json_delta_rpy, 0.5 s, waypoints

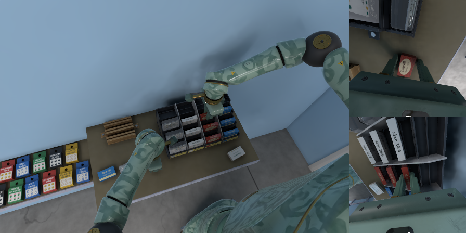R 475 -88 98, 0 -2 -100, 97 -24 0, 13. L 440 187 14, 2 -1 -100, -96 29 -2, 51. Base. Camera 183 276 869, 40 -28 -87, -53 -85 3

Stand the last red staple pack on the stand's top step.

{"right": {"position": {"x": 0.5, "y": 0.1, "z": -0.5}, "rotation": {"roll": -0.1, "pitch": 0.1, "yaw": 0.0}, "grip": 0.21}, "left": {"position": {"x": -0.6, "y": -0.1, "z": -0.4}, "grip": 0.31}}
